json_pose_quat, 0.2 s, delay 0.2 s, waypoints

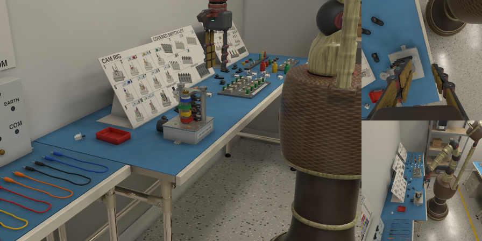R 396 191 270, 0 0 -100, -96 29 0, 44. Base. Camera -111 1580 615, 40 -85 -35, -91 -42 -2
{"arm": {"position": [0.396, 0.191, 0.270], "rotation": [0.001, -0.597, 0.802, 0.000], "gripper": 0.044}, "base": [0.000, 0.000, 0.000]}

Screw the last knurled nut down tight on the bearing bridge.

{"arm": {"position": [0.356, 0.172, 0.302], "rotation": [-0.004, -0.598, 0.801, 0.001]}, "base": [0.000, 0.001, 0.000]}
